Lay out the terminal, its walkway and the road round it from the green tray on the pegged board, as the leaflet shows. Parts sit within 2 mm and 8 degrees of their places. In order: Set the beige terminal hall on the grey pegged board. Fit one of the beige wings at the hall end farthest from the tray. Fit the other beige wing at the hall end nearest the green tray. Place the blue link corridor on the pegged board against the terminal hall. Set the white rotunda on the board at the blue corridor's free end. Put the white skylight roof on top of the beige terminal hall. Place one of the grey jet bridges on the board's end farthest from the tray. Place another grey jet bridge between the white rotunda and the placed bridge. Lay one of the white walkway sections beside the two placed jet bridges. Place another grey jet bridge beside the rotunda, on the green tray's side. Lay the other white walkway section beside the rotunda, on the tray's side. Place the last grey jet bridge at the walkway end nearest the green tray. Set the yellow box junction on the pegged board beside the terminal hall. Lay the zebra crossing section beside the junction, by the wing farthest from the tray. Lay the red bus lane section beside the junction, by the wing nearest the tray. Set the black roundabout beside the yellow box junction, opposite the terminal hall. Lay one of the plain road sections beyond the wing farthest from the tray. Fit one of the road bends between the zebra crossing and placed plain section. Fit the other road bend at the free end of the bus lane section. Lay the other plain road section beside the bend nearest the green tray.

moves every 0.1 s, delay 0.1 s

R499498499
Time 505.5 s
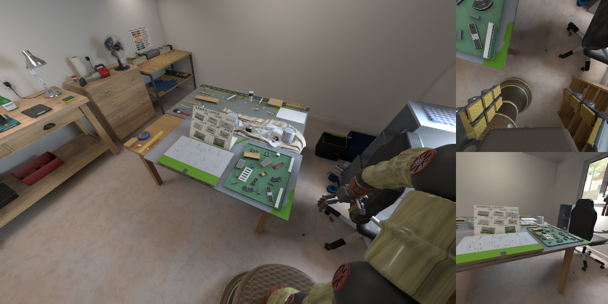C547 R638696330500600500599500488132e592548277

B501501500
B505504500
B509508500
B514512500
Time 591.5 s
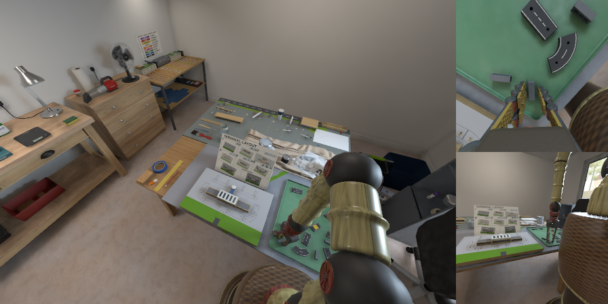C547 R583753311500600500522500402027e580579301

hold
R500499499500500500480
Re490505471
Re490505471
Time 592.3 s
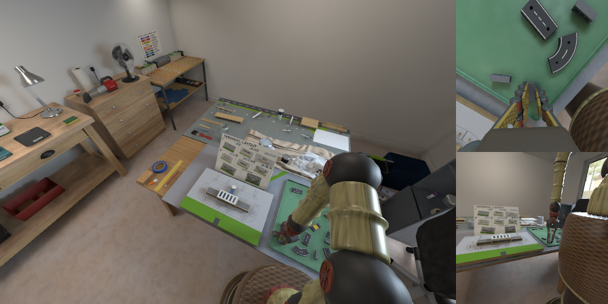C547 R583753311500600500522500402014e580579301

hold
hold
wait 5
R499499499
Re489505471
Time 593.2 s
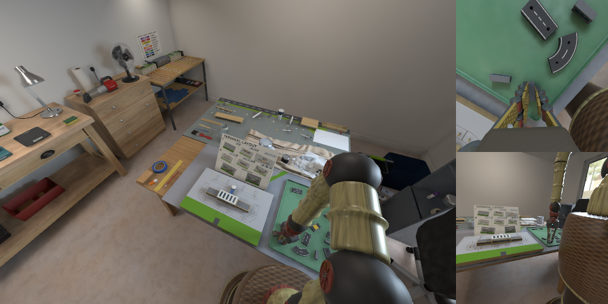C547 R583753311500600500522500402014e580579301

hold
hold
R500486500
R499471501
R494459506501498500500
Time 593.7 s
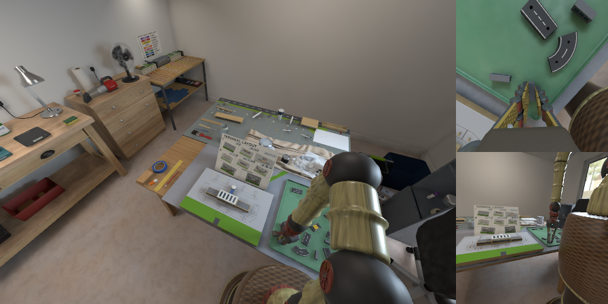C547 R582751310500600500522500402014e579578300

R488457511500495500500
R479463521499493500500
R472474530499492500500
R467486537499491501500
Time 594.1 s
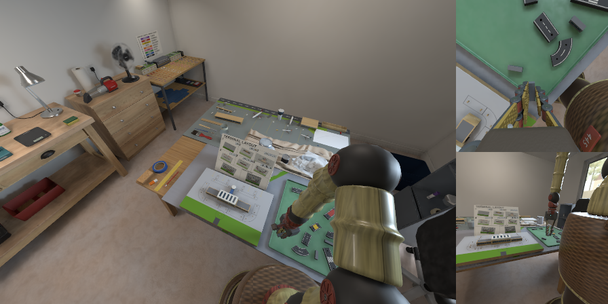C547 R578735316501600501527500404014e571563293

R464494539500490501500
R463498540500490501500
R463499539501490501500
R463499539501490501500
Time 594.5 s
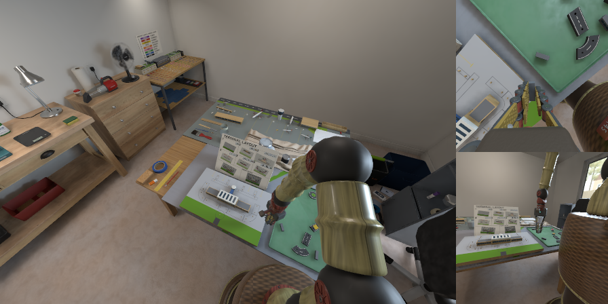C547 R563731332501600499540499409014e560563297

R463498539501490501500
R464498539500490502500
R464499540501490502500
R464499540501490501500
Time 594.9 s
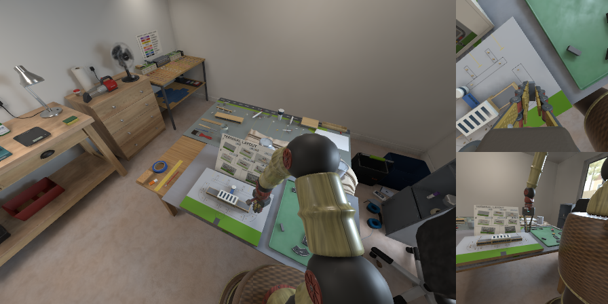C547 R548731349501600500553499415014e551567304

R463498540501491501500
R463498539501491501500
R464499539501490501500
R464499540501490501500
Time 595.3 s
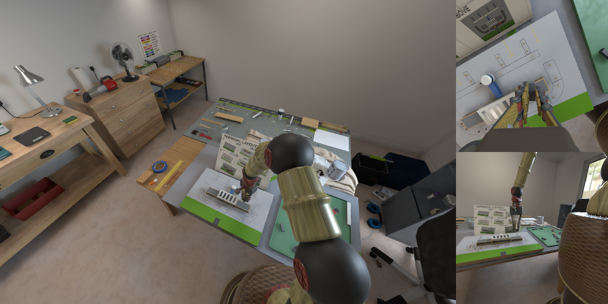C547 R533731366501600500564500424014e542572310

R464498539500490501500
R465498539501490501500
R465498539501491501500
R464498539501491501500
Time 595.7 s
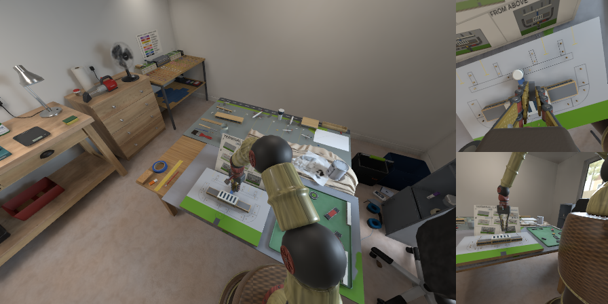C547 R517731383500600500575500434014e534580317

R464498539501490500500
R465498539501490500500
R465499539501491501500
R466505537501491501500
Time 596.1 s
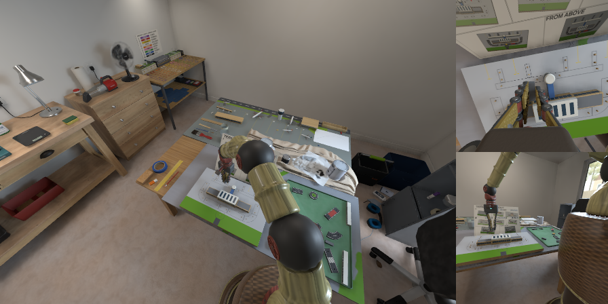C547 R502731400501600499584499445014e527592324

R468512534501492501500
R476521526502494501500
R485526517502497501500
R494524507
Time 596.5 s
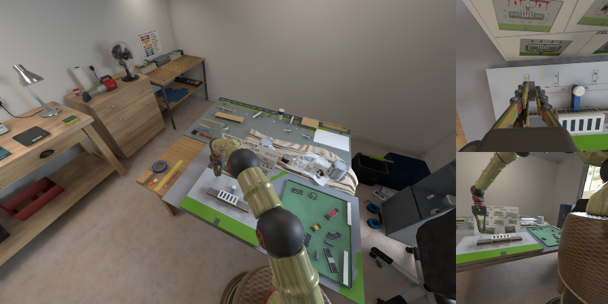C547 R489737414500600499589499455014e520609331

R498516502
R501507498
hold
hold
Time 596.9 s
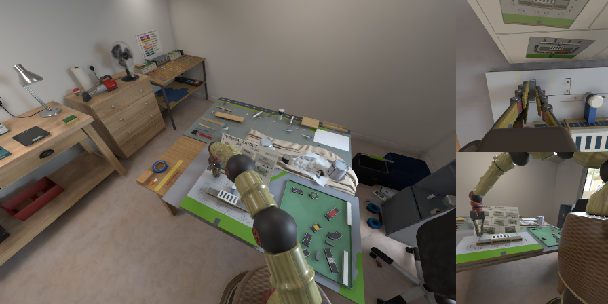C547 R487745416500600501590500456014e519617332

R501498499
hold
hold
hold
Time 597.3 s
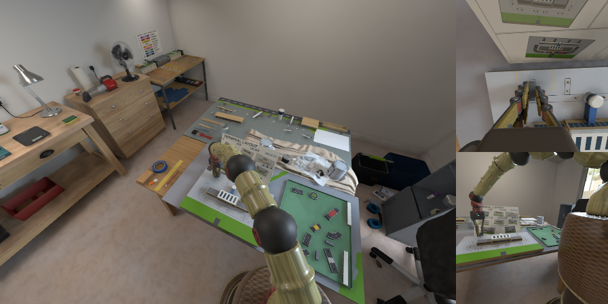C547 R487745416500600501590501456014e519617333

hold
hold
R502497498
hold
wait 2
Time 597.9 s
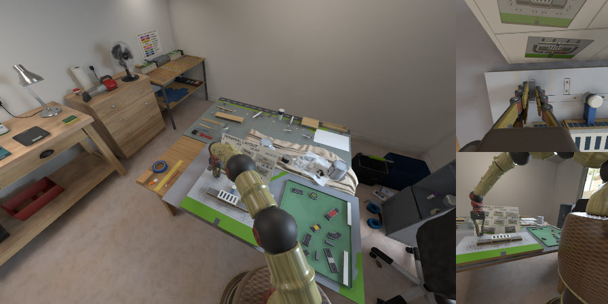C547 R487745416500600501590501456014e519617333

hold
R501499498499499500500
R501500498
R501500498
R501500498
R501500498
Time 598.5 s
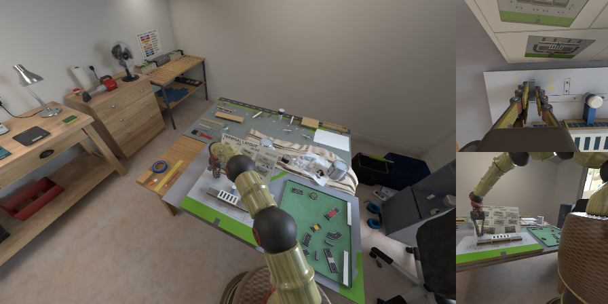C547 R487745416500600500590500457014e519618333

R501501498
R501502499
R501502499
R501501499
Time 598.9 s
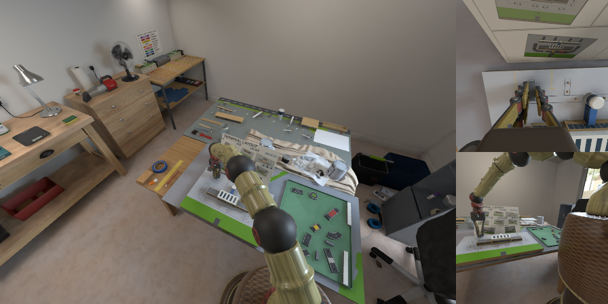C547 R487747416500600500590500457014e519618333

R501501499
R501502498
hold
hold
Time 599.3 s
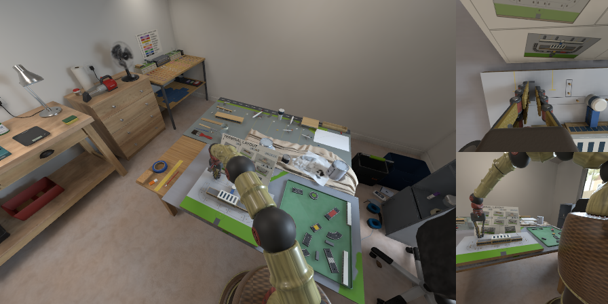C547 R487748416500600500590500457014e519620333

hold
R501498499500500500510
R501498499500500500508
hold
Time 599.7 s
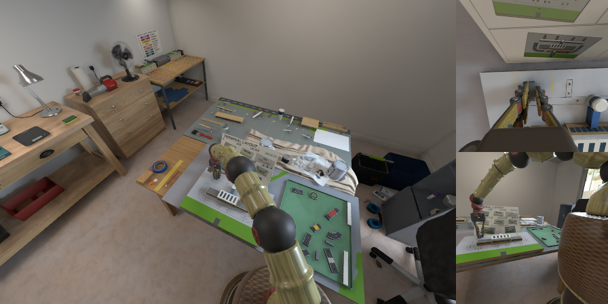C547 R487749416500600500590500457014e519620333

hold
hold
hold
hold
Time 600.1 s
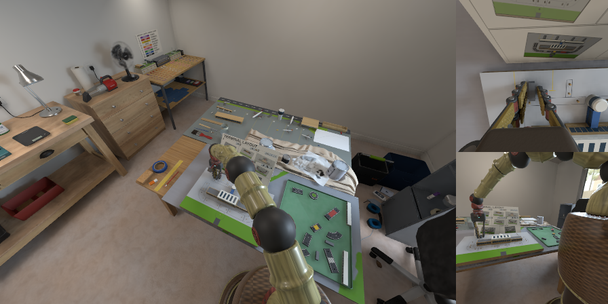C547 R487749416500600500590500457023e519620333

hold
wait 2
R501485498
R503471497500500500505
R509461492
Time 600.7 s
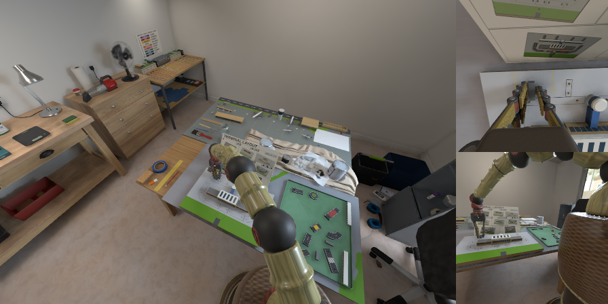C547 R487747416500600499590500457022e519618333

R517463484500498500500
R528471475500496500500
R536482468499495500500
R541492464499495500500
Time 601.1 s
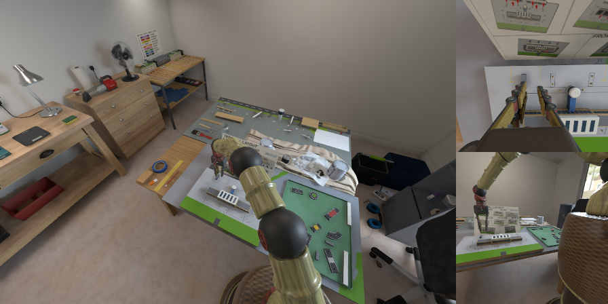C547 R494733410500600501591501459027e523601328

R542496464499494500500
R542498464499494499500
R542498464499494499500
R542499463499494499500
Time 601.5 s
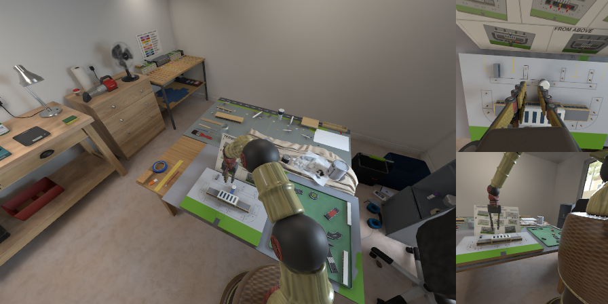C547 R511731396499600500594501467027e532588322

R542499463500494500500
R542498463500495500500
R542498463499495499500
R541498464499494499500
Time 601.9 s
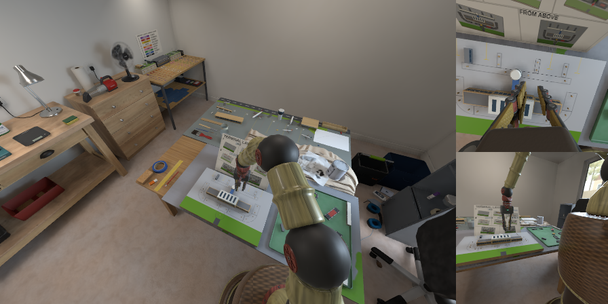C547 R528732380499600501597501475027e541578316

R541499464499494499500
R541499464500494499500
R541499463500494500500
R542498463499495500500
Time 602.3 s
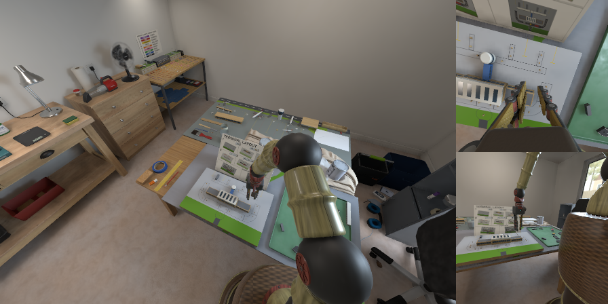C547 R545732366500600500599500484027e550572310

R542498464499495499500
R541499464499494499500
R541499464500494499500
R541499464500494499500
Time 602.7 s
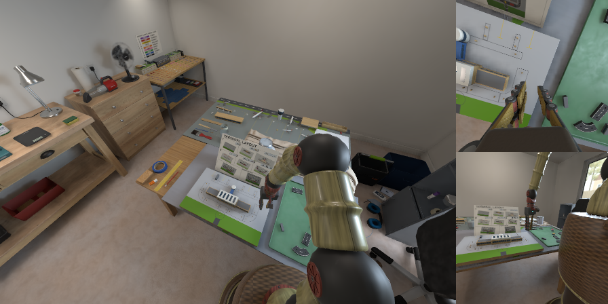C547 R563732351499600500600501492027e560568304

R541500464500495499500
R540507466499495499500
R536515469499495499500
R527525477
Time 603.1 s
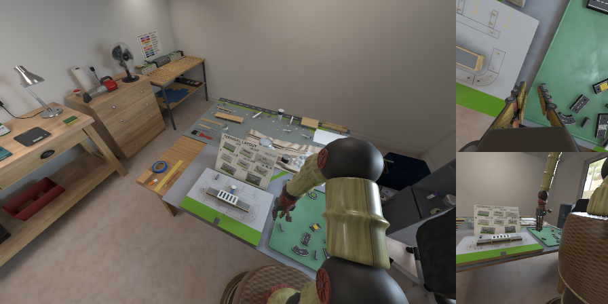C547 R580733336499600501600501500027e571566299

R517530485500498499500
R508525493
R503516497
R500507499
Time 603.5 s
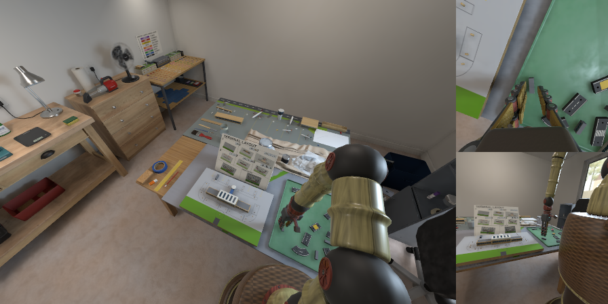C547 R588744329500600500600500504027e579574302

hold
R500499499500500500500
hold
hold
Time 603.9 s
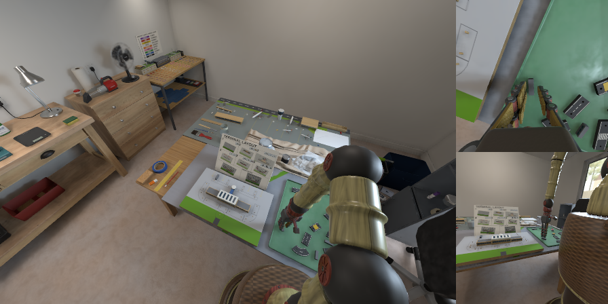C547 R588746329500600500600500504027e579576303

hold
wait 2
R499499500
hold
R499499500
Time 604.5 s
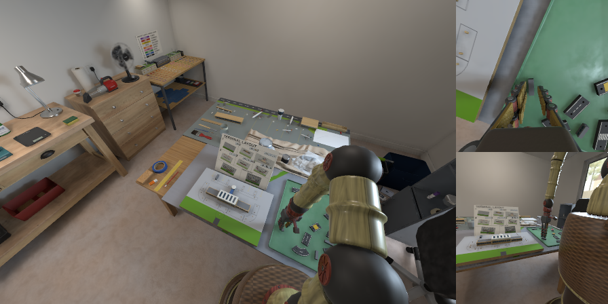C547 R588747329500600500600500504027e579576303

hold
hold
R499504499
R499510499
R499511499
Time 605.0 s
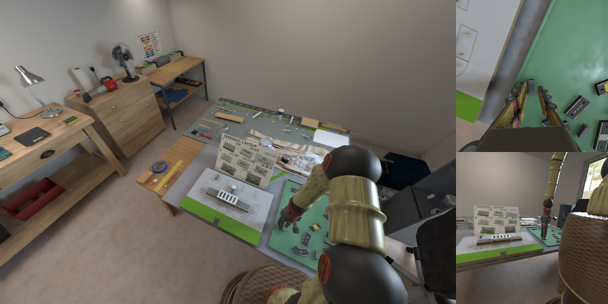C547 R587747329500600500600500504027e579577304

R500507500
R500505499
R500504499
R500502499
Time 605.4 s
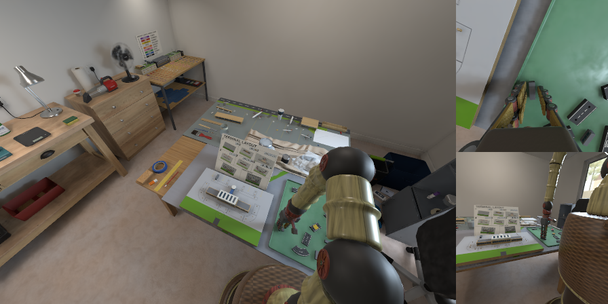C547 R587752329500600500600500504027e580580306

R500500499
hold
R500499499500500500480
hold
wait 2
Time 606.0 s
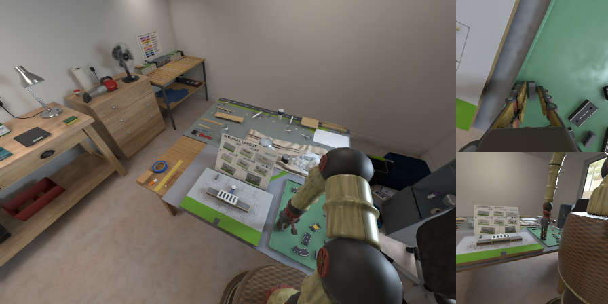C547 R587753329500600500600500504027e580581307

hold
hold
hold
hold
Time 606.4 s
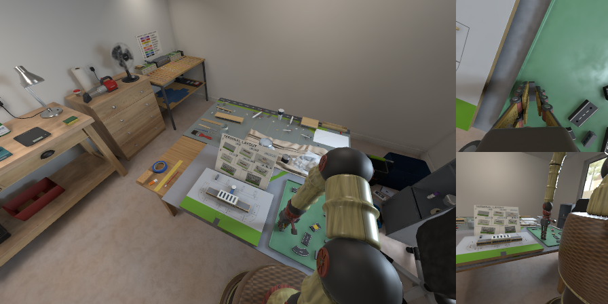C547 R587753329500600500600500504014e580581307

hold
hold
hold
hold
R499484500
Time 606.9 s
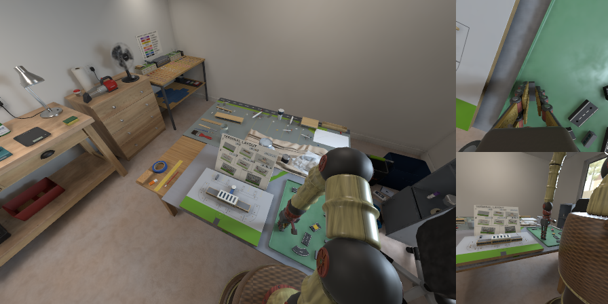C547 R587753329500600500600500504014e580581307

R497470502
R490462509500502500500
R480465517500504500500
R470474528500505500500
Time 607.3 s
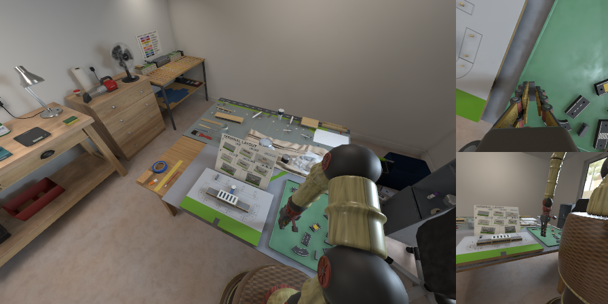C547 R585743331500600500600500503014e576573302

R463486535499506501500
R459494539499507501500
R458497540500508501500
R458498539501508501500
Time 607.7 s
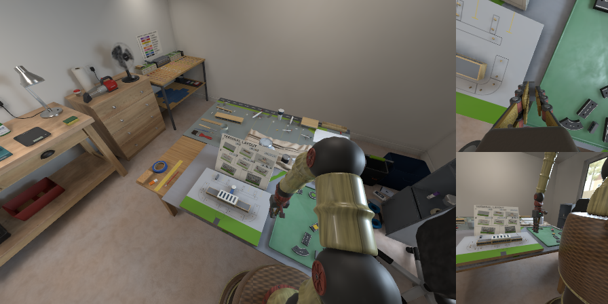C547 R571736345501600499600499494014e565570305

R459498538501508501500
R459498538501507501500
R459498539501507501500
R459498539501508501500
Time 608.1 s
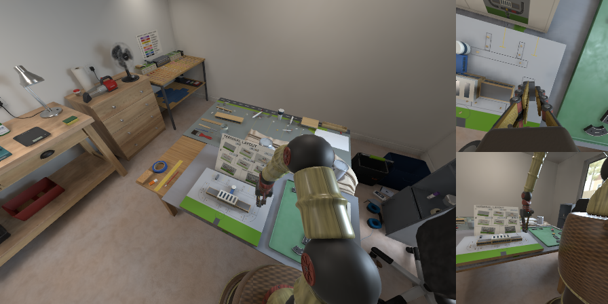C547 R554736361501600499599499483014e554574311

R459499539501508501500
R459499539501507501500
R459498539501507501500
R459498538501507501500
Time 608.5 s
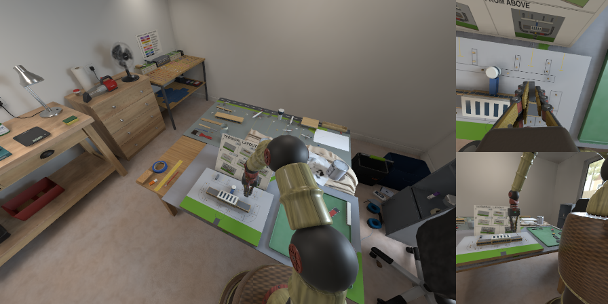C547 R536736378501600499596499472014e544581317

R459498538501507501500
R460499538501508501500
R461502537501507501500
R466510532501505501500
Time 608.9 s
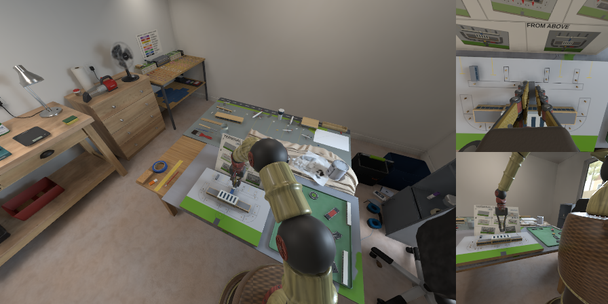C547 R519736395501600499592499462014e535590324

R472517526501504501500
R484518515
R494515506
R500507501
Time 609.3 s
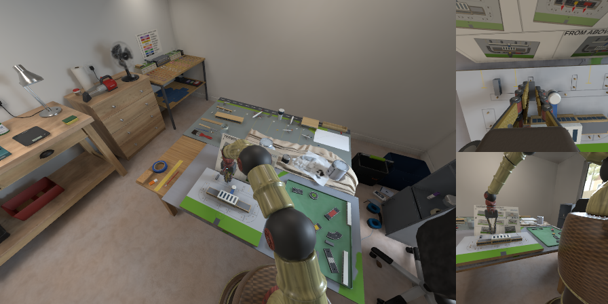C547 R507743405500600499590499456014e529603329

R501501499
R501498499500500500500
hold
hold
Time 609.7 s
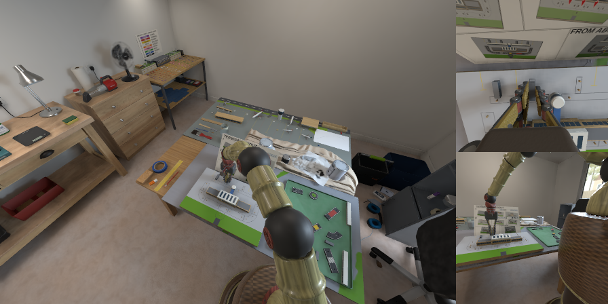C547 R506745406500600500590500456013e529605330

hold
hold
hold
R502497498
hold
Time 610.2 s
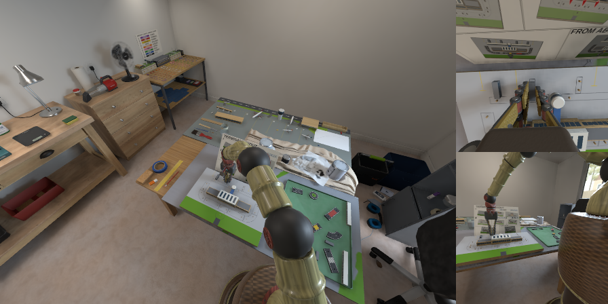C547 R506745406500600499590500456014e529605330

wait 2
R501498499
R501499499
R502499499
R502499499
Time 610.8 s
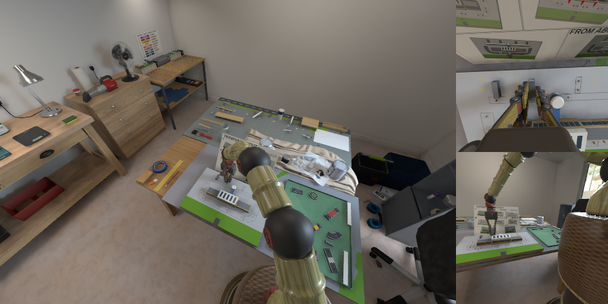C547 R507745406500600499590500456014e529605330

R501500499
R501501499
R500502499
R501501499
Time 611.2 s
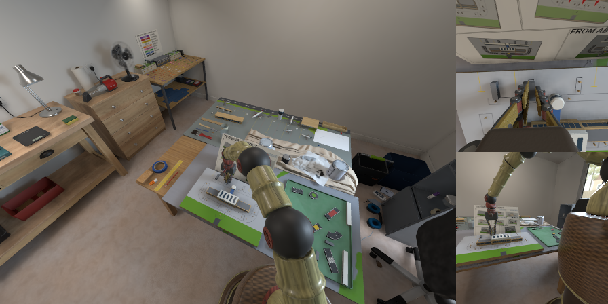C547 R507746406500600499590500456013e529605330

R501502499
R501501499
R501502498
R501502498
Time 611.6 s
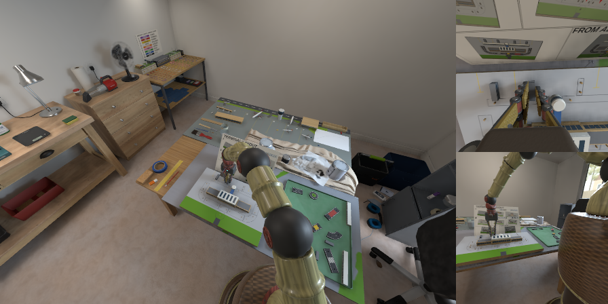C547 R507748406500600499590500456014e529606331

R501501499
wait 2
R501498498500500500510
R501498498500500500508
hold
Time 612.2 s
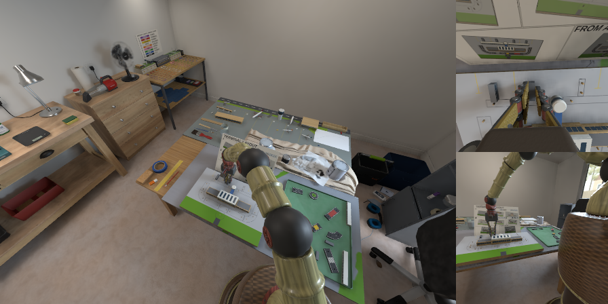C547 R507749406500600499590500456014e529607331

hold
hold
hold
hold
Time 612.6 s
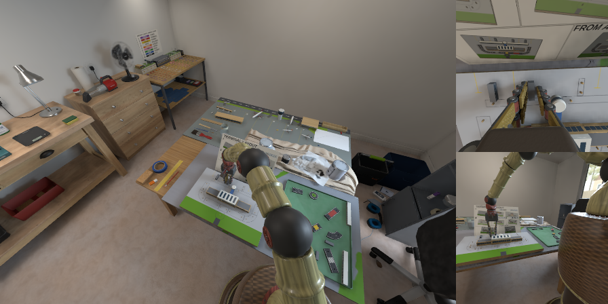C547 R507749406500600499590500456022e529607331

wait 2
R501485499
R504473497501500500504
R513468489
R525474478
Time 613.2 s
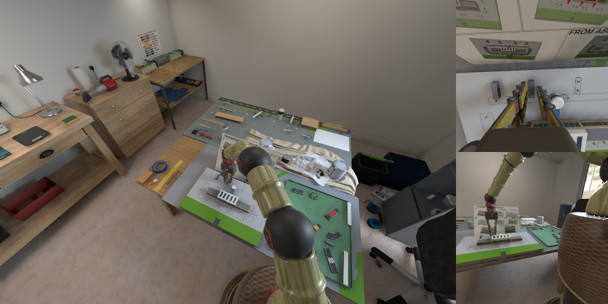C547 R508743406500600500590500456022e529603329

R535482470
R540490466
R543497462
R544498462
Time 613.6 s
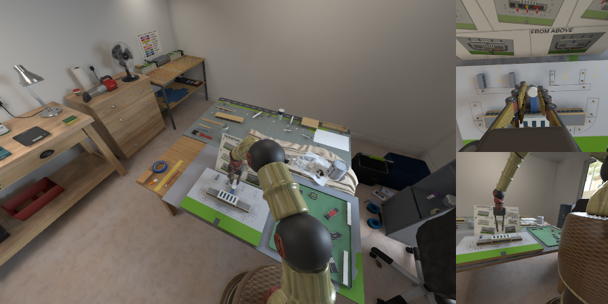C547 R520736395500600501590501456026e537589324

R544499462
R544498463499501500500
R544498463
R544498463
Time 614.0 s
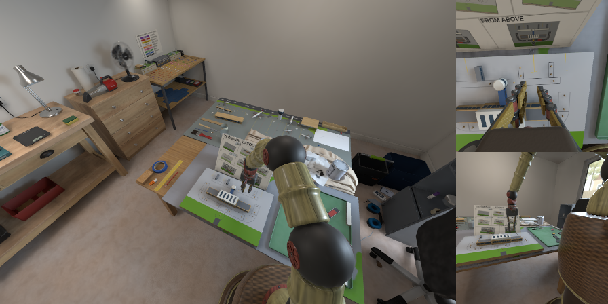C547 R539736379499600500590501456026e547581318

R543499462
R543499462
R544499463
R544498463
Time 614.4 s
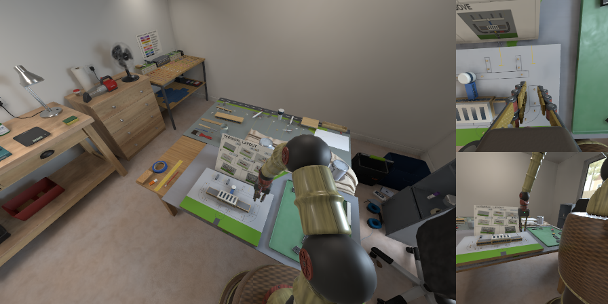C547 R557736364499600500590501455026e557575312

R544498463
R543499462
R543499463
R544499463
